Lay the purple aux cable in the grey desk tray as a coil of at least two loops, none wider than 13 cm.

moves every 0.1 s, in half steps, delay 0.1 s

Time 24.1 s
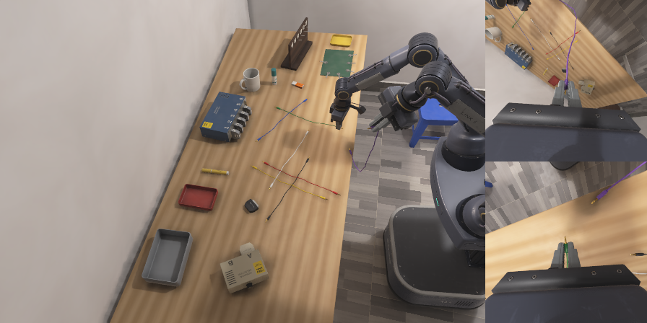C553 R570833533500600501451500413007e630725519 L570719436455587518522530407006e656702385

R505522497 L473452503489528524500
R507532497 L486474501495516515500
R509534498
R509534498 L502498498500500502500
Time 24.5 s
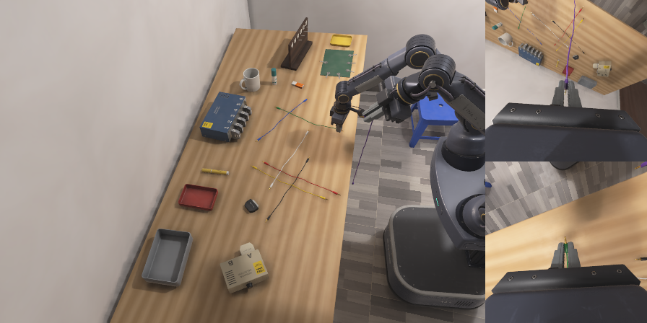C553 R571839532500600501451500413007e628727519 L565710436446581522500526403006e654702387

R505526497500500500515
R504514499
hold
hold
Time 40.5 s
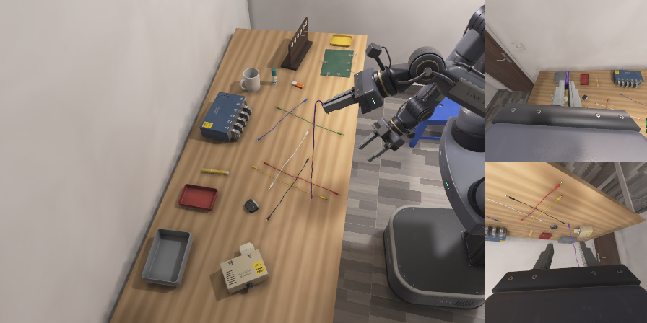C553 R577783457426562474534500406050e654676482 L532674415412548504518524596006e648674379

hold
hold
hold
B504502499
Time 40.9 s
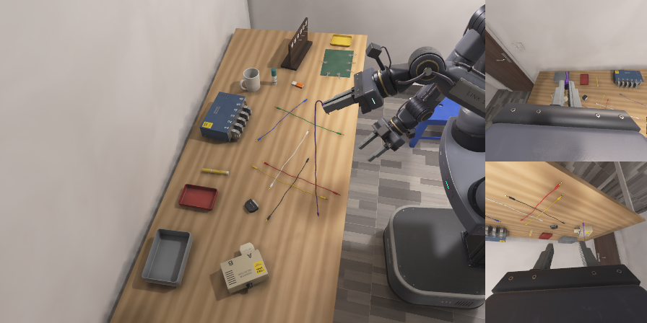C553 R577783457426562474534500406050e654676482 L532674415412548504518524596006e648674379

B513505498
B523510497
B533514495
B541517493
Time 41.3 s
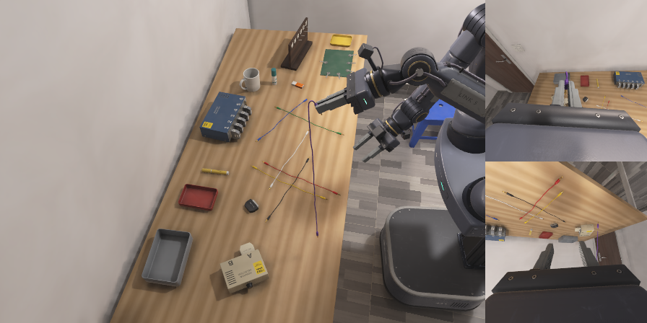C553 R568782456426562474533500405050e645676480 L523674414412548505518524595006e638674377

B549520492
B555523492
B559525491
B564526490
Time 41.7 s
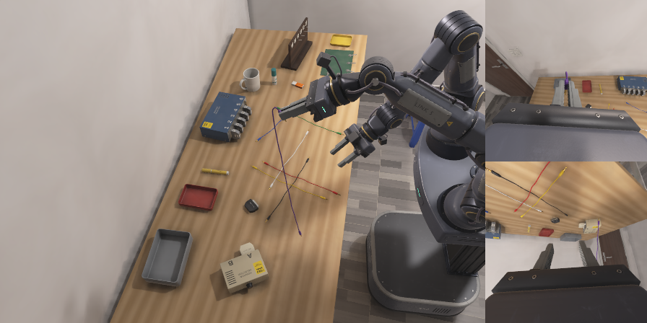C553 R548782453426562476531500405050e630676476 L502674412413548507520524595006e621674374

B564526490
B564526490
B560525491
B558524491
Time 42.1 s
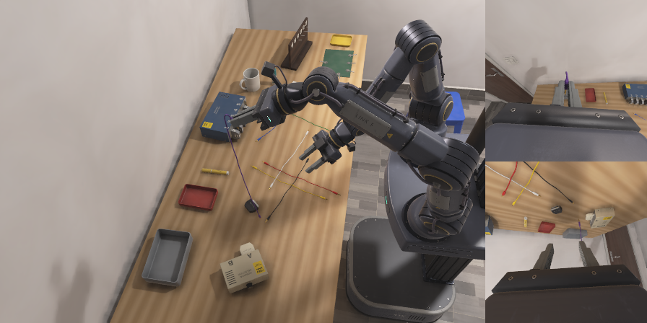C553 R517783449425562478528500404050e596676469 L470674410413548510524524594006e583674367

B552522492
B546520493
B538516494
B527511496
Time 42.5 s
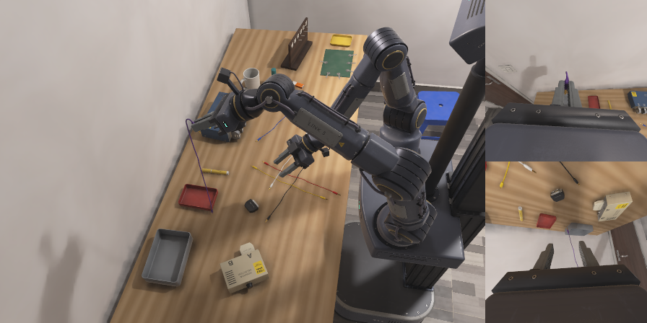C553 R498783447425562480526500403050e580676466 L450674409413548511525524594006e566674364

B518507497
hold
B502501499
B501501500
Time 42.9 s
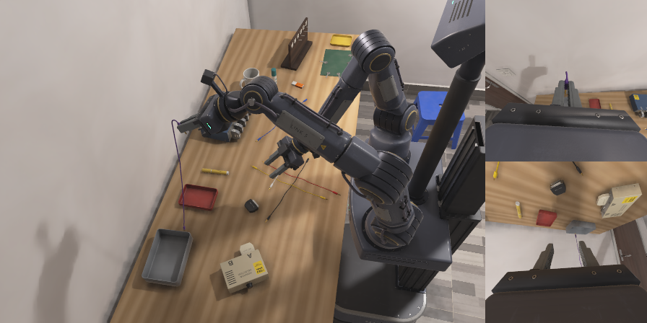C553 R492783447424562480525500403050e572676465 L443674409413548512526524594006e556674363

B502501500
B503501500
B504502499
B505502499
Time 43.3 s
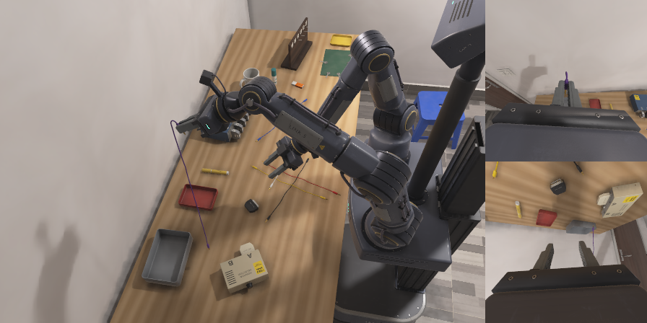C553 R490783447424562480525500403050e570676464 L442674409413548512526524594006e554674363

B506503499
B507503499
B507503499
B508503499
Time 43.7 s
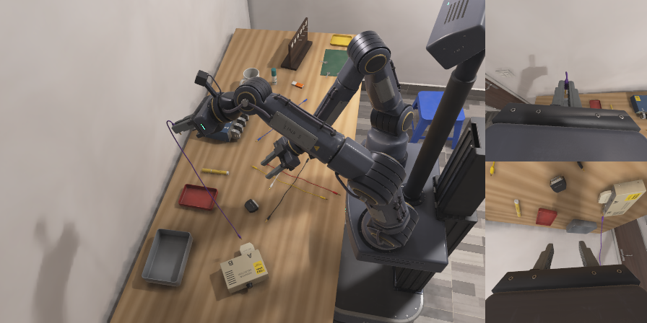C553 R488783446424562481525500403050e567676464 L439674409413548512527524593006e551674362

B509504499
B509504498
B509504498
B510504499
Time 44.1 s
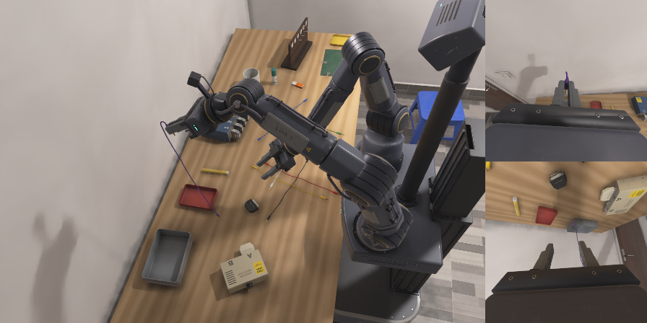C553 R484783446424562481524500403050e563676463 L435674409413548513527524593006e547674362

B510504499
B510504498
B511505498
B510505499
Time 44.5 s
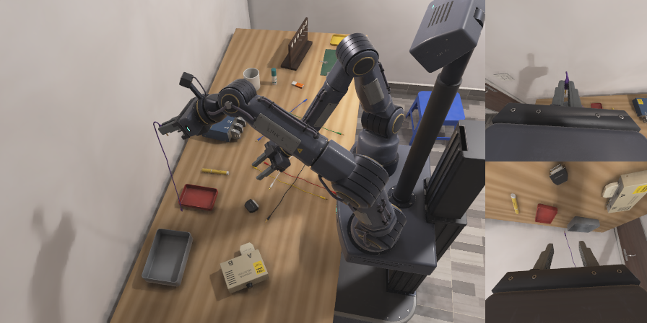C553 R479783446424562481524500403050e559676463 L430674409413548513527524593006e542674361

B510504499
B510504498
B509504498
B508504499
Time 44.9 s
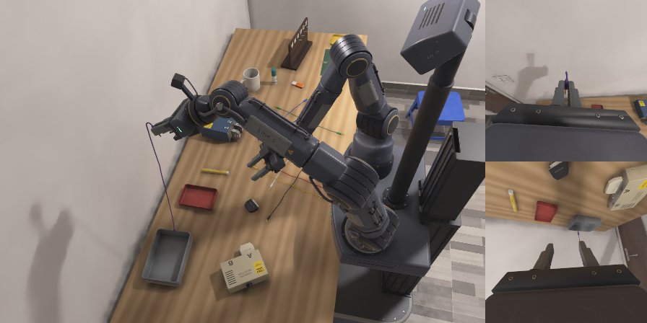C553 R475783446424562482523500403050e555676462 L426674409413548514528524593006e538674361

B508503499
B508503499
B507503499
B507503499
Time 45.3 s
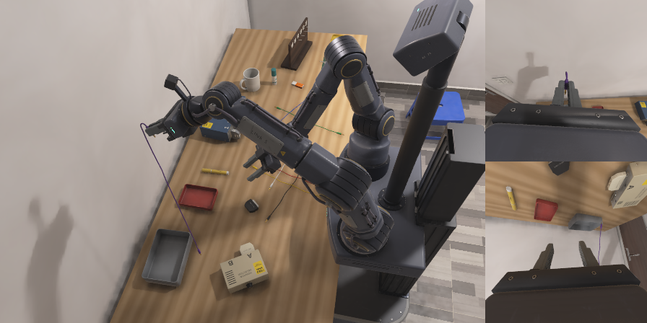C553 R471783445424562482523500403050e551676461 L422674409413548514528524593006e534674360

B505502499
B504502499
B503501499
B503501500
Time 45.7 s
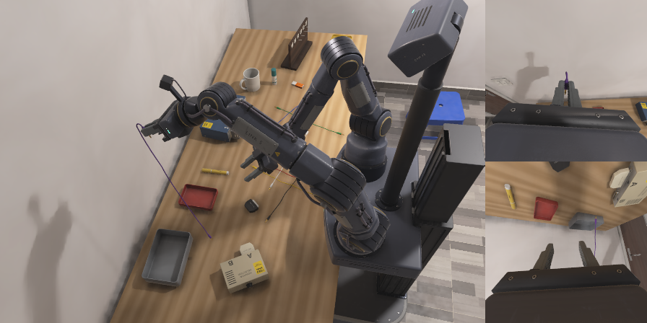C553 R470782445424562482523500403050e549676461 L420674409413548514528524593006e532674360

hold
hold
hold
hold
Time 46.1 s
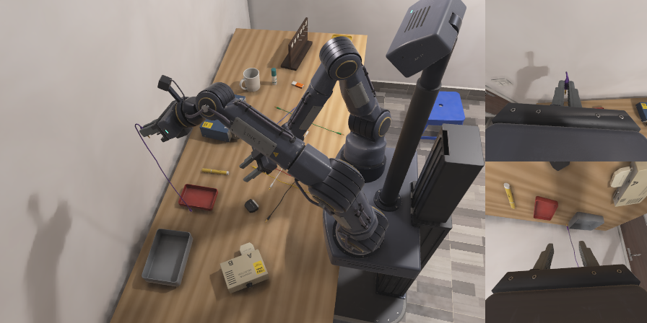C553 R469783445424562482523500403050e549676461 L420674409414548514528524593006e531674360

B501500499
hold
B502501500
L504498501 B502501500
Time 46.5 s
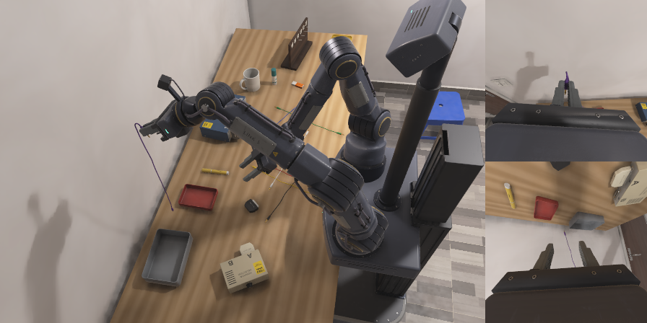C553 R469783445424562482523500403050e548676461 L419674409414548514528524593006e531674360

B503501500
B503501500
B503502499
B503502499
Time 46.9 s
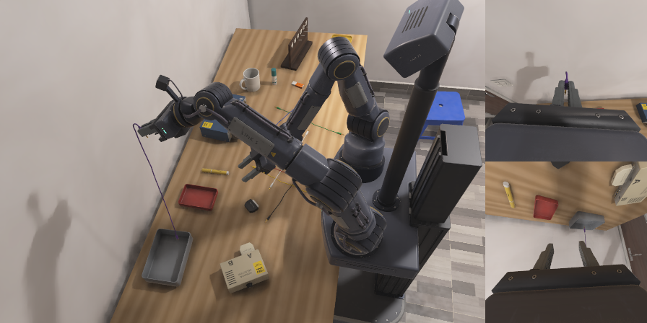C553 R467783445424562482523500403050e547676461 L418674409414548514528524593006e529674360

B503501499
B503501500
B504502500
B505502499
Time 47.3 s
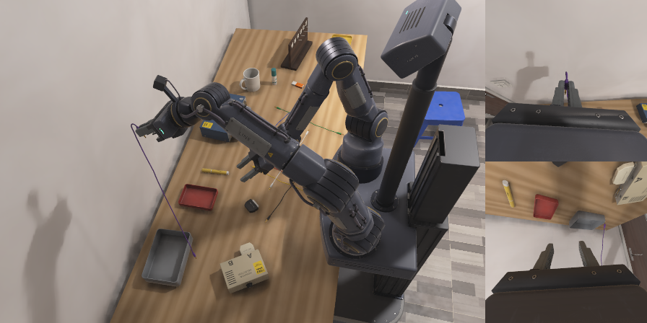C553 R466782445424562482522500403050e546676461 L417674409414548514529524593006e528674360

B504502499
B504502499
B505502499
B505502499
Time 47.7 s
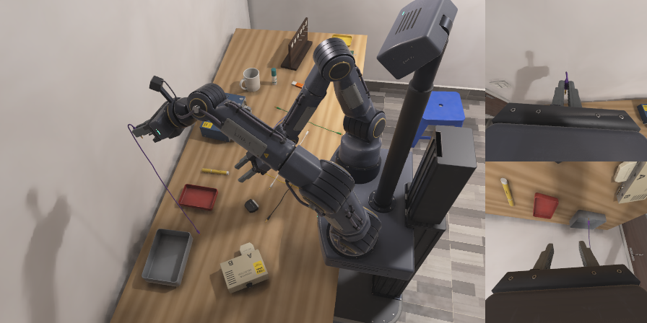C553 R464782445424562482522500402050e544676460 L415674409414548515529524593006e526674359

B505502500
B505502500
B505502499
B505502499
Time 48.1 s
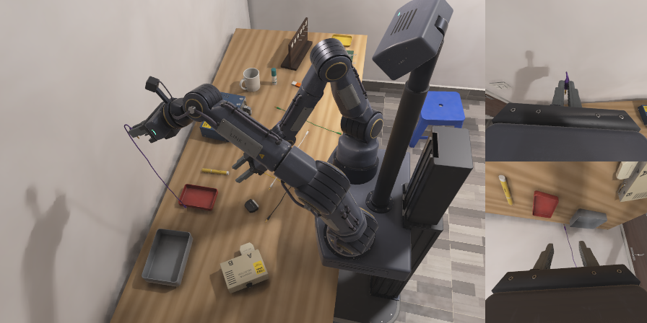C553 R462783445424562483522500402050e542676460 L412674409414548515529524593006e523674359

B505502499
B505502499
B505502499
B506502499
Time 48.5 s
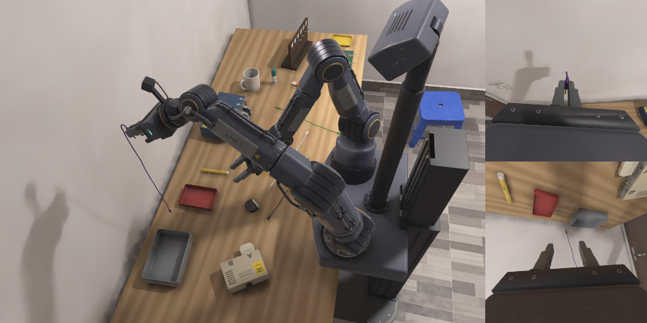C553 R460783445424562483522500402050e540676460 L410674409414548515529524593006e521674359

B505502499
B505502500
B505503500
B505502499
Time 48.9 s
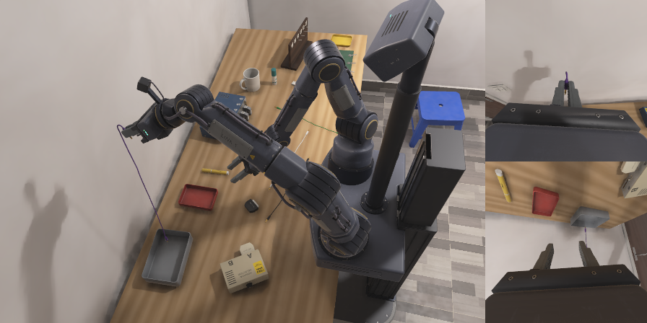C553 R457782445424562483522500402050e537676460 L408674409414548515529524593006e518674359

B504502499
B504502499
B504502499
B504502499
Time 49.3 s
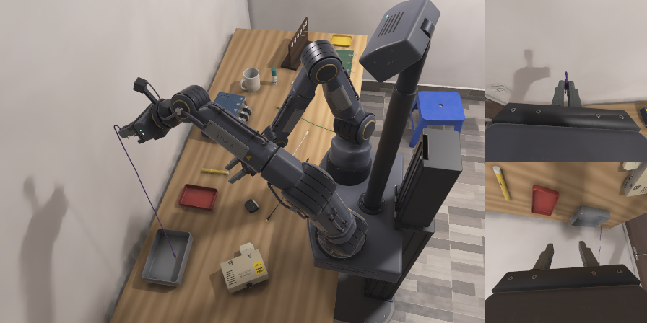C553 R455782445424562483521500402050e535676459 L406674409414548515530524592006e516674358

B504501500
B504501500
B503501500
B502502499
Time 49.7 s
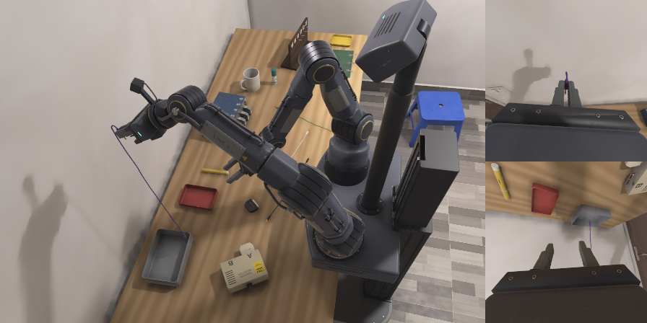C553 R454783445424562483521500402050e534676459 L404674409414548515530524592006e515674358

B502501499
B503501500
hold
B502501500
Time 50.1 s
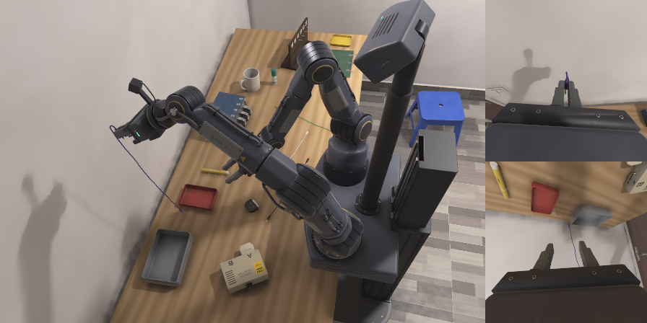C553 R453782444424562483521500402050e533676459 L403674409414548515530524592006e514674358

hold
hold
hold
B502501499
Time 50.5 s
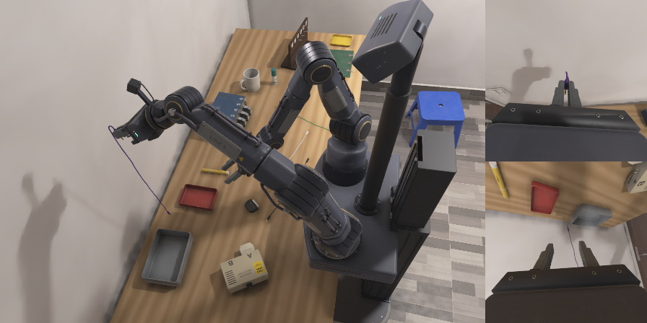C553 R452783444424562483521500402050e532676459 L403674409414548516530524592006e513674358

B510504498
B522509497
B530513496
B527511496
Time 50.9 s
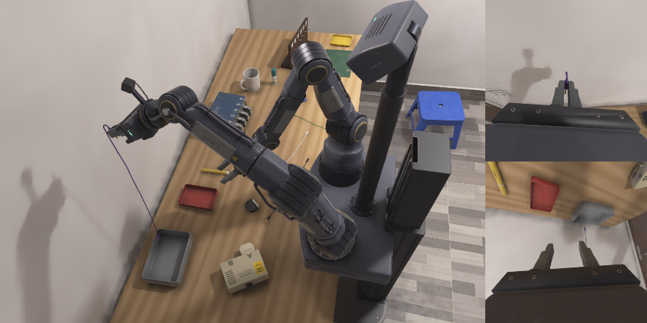C553 R447782444423562484520500402050e528676459 L397674409414548516530524592006e508674358

B514506497
hold
hold
hold
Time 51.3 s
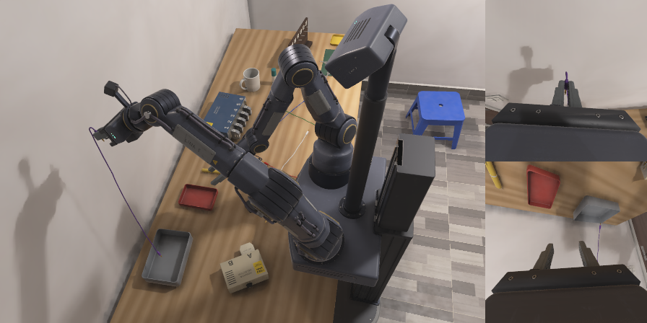C553 R441782444423562484520500402050e521676458 L392673409414548517531524592006e501674357

hold
hold
hold
hold
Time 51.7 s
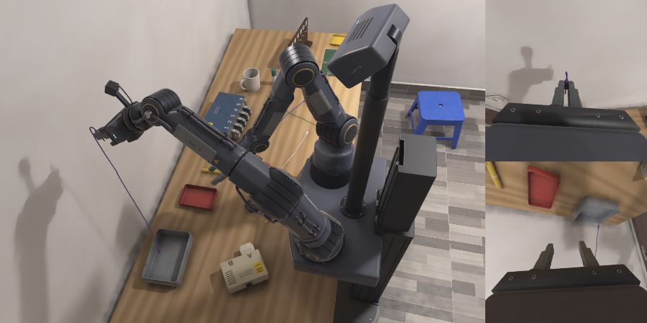C553 R440783444423562484520500402050e521676458 L390674409414548517531524592006e500674357

hold
hold
hold
hold
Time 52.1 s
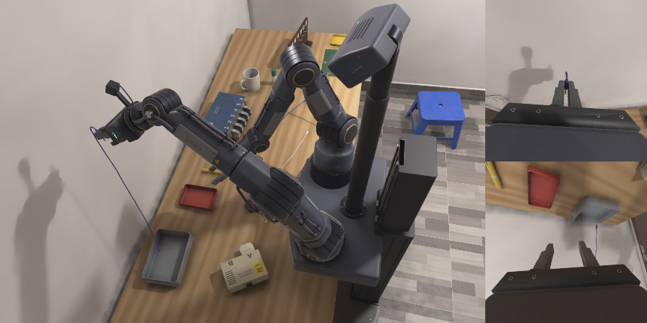C553 R441783444423562484520500402050e521676458 L390674409414548517531524592006e500674357

hold
hold
hold
hold
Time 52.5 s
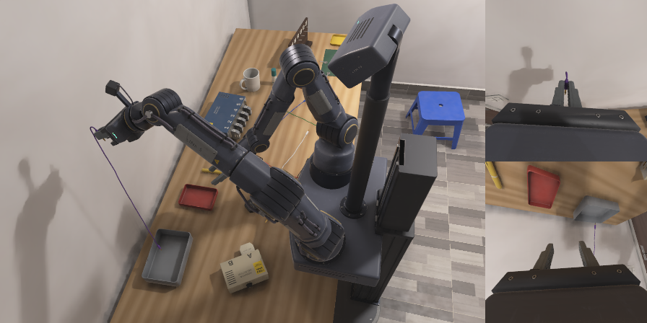C553 R441783444423562484520500402050e521676458 L390674409414548517531524592006e500674357

hold
hold
hold
hold
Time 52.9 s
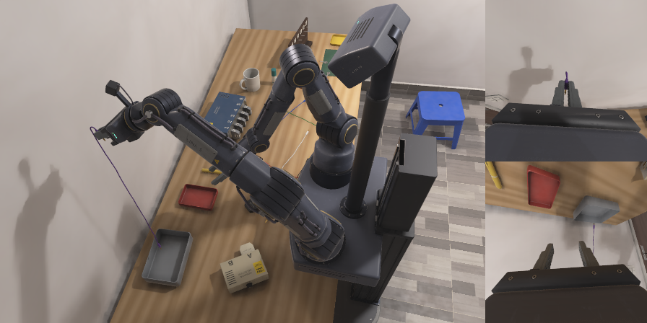C553 R441783444423562484520500402050e521676458 L390674409414548517531524592006e500674357

hold
hold
hold
hold
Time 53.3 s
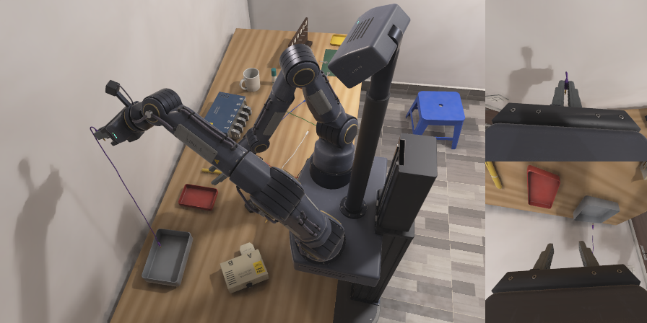C553 R441783444423562484520500402050e521676458 L390674409414548517531524592006e500674357

hold
hold
hold
hold
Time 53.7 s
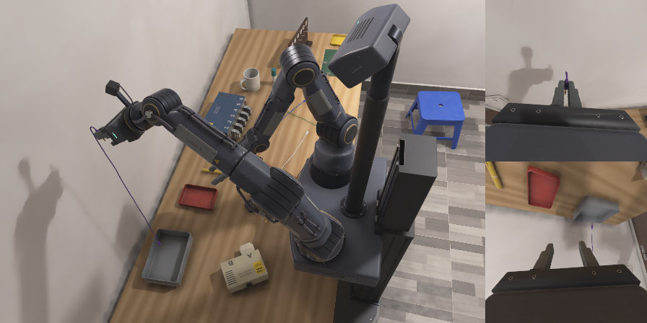C553 R441783444423562484520500402050e521676458 L390674409414548517531524592006e500674357

hold
hold
hold
hold
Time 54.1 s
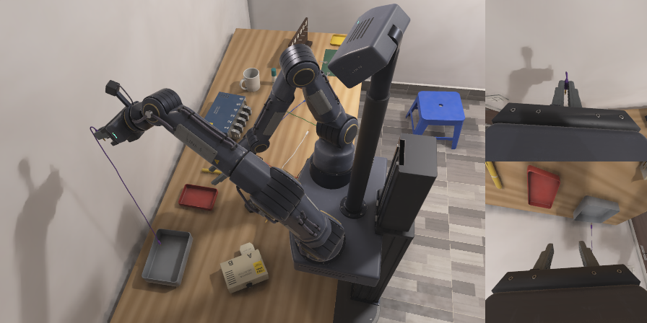C553 R441783444423562484520500402050e521676458 L390674409414548517531524592006e500674357

hold
hold
hold
hold
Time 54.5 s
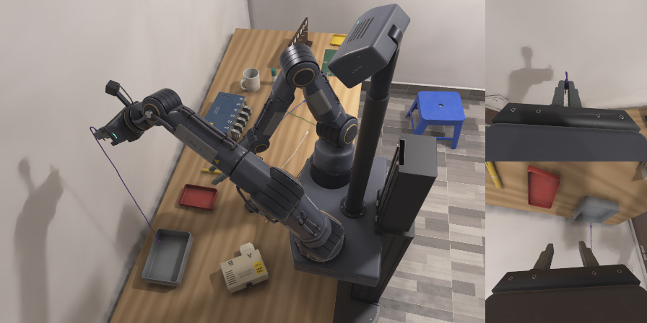C553 R441783444423562484520500402050e521676458 L390674409414548517531524592006e500674357

hold
hold
hold
hold
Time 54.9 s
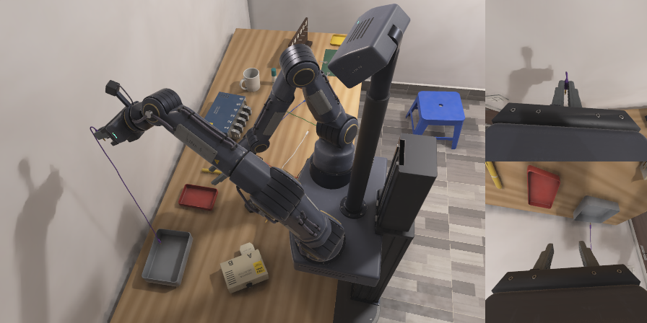C553 R441783444423562484520500402050e521676458 L390674409414548517531524592006e500674357

hold
hold
hold
hold
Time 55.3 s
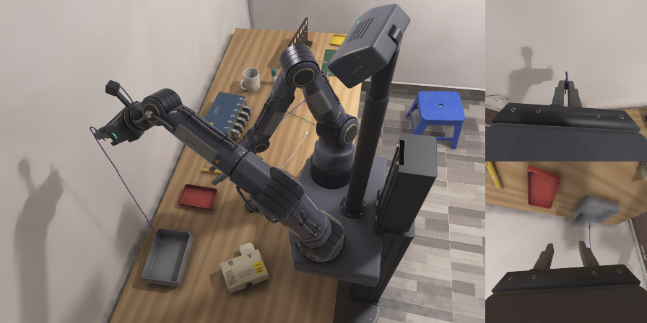C553 R441783444423562484520500402050e521676458 L390674409414548517531524592006e500674357

hold
hold
hold
hold
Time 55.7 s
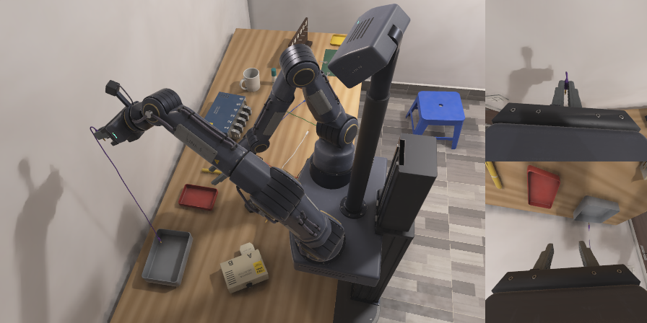C553 R441783444423562484520500402050e521676458 L390674409414548517531524592006e500674357

hold
hold
hold
hold
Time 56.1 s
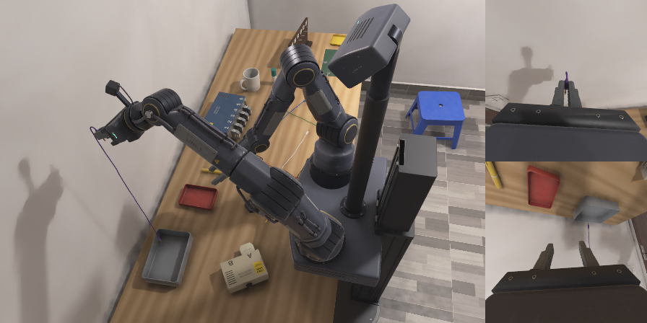C553 R441783444423562484520500402050e521676458 L390674409414548517531524592006e500674357

hold
hold
hold
hold
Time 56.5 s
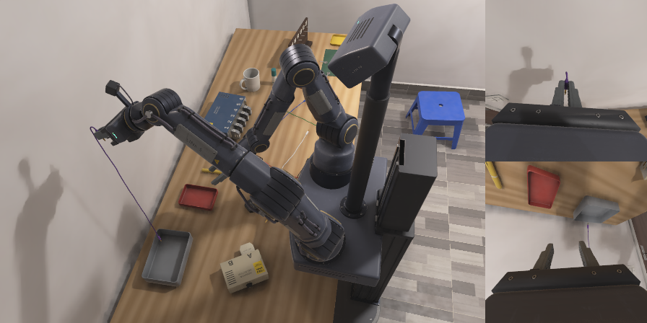C553 R441783444423562484520500402050e521676458 L390674409414548517531524592006e500674357

hold
hold
hold
hold
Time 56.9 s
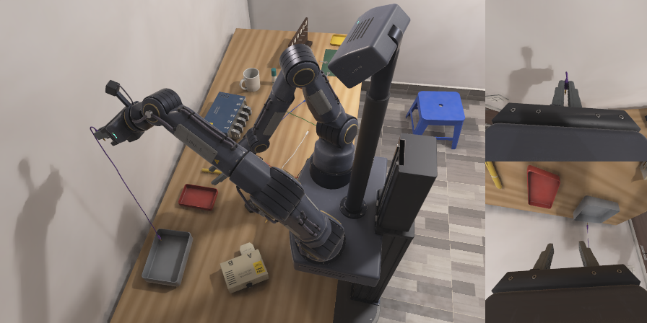C553 R441783444423562484520500402050e521676458 L390674409414548517531524592006e500674357

hold
hold
hold
hold
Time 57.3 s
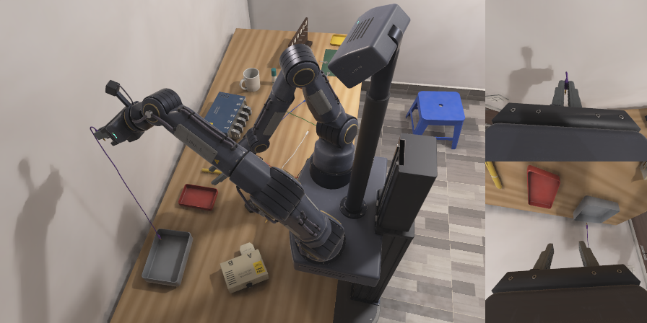C553 R441783444423562484520500402050e521676458 L390674409414548517531524592006e500674357

hold
hold
hold
L508504503499500496500
L513512506499500494500
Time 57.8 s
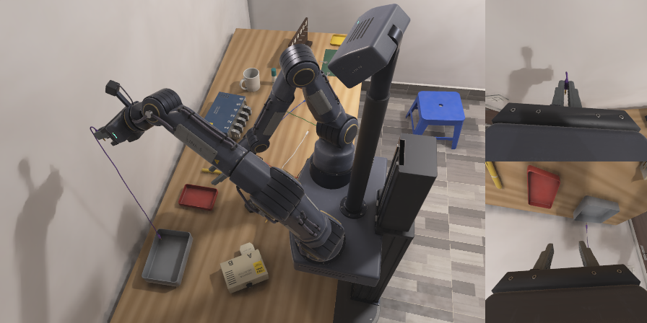C553 R441783444423562484520500402050e521676458 L391675409415549516531524592006e500674357

L515516509498500491500
L513516508498500491500
L513516508498500489500
L513516508498500489500
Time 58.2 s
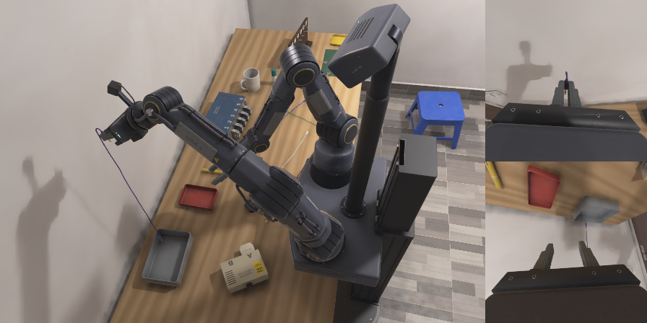C553 R441783444423562484520500402050e521676458 L393678411417554516533523592006e500674358

L515514509498500491500
L515514509498500491500
L515514509498500489500
L513514508498500489500
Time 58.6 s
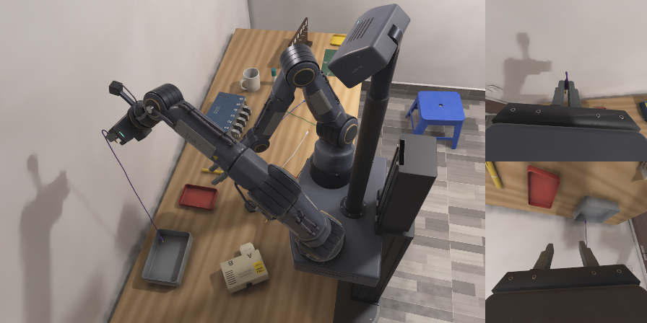C553 R441783444423562484520500402050e521676458 L395681413421560515534522591006e499675359

L513516508498500491500
L513516508499500492500
L513516506500500490500
L513518506498500491500
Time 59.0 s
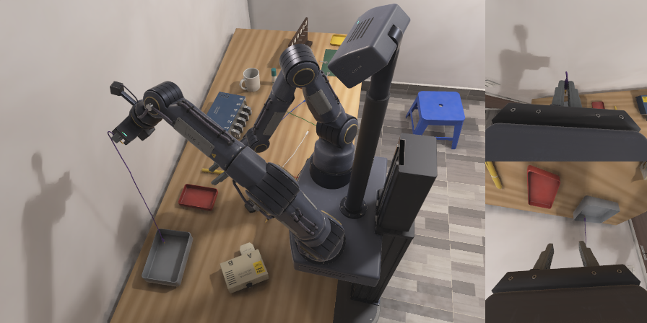C553 R441783444423562484520500402050e521676458 L397685414426566514536520591006e498675361

L509524504497500493500
L504530499
L497532483500500498500
L491530470500500498500
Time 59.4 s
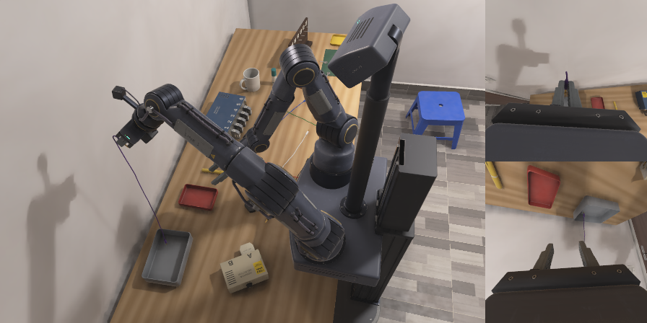C553 R441783444423562484520500402050e521676458 L398691415429569513537520591006e498675360

L487522461499500496500
L488516457499500496500
L488516455499500496500
L492520456501498494500e496506479
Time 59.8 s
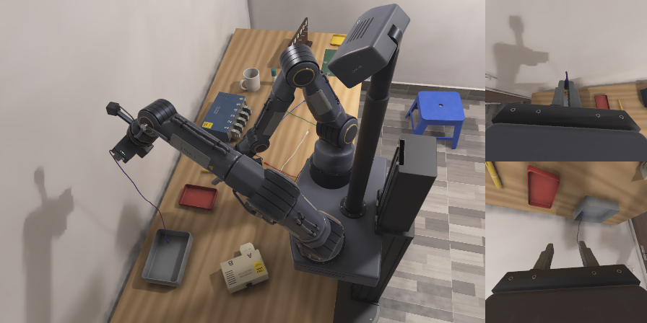C553 R441783444423562484520500402050e521676458 L394696405431571513537520591006e498675356

L496526457503496492500e496506477
L499530459503494492500e500504480
L506534465506490491500
L514538468510486488500
